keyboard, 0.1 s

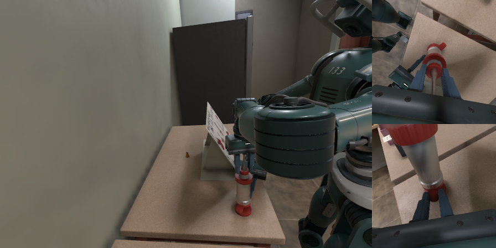R 178 510 539, -44 52 -73, -86 0 51, 19. L 156 373 504, 0 100 0, -100 0 -6, 32. Base. Camera 555, -4 36 93, 100 10 0

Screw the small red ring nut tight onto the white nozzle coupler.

R> x19 L> z15
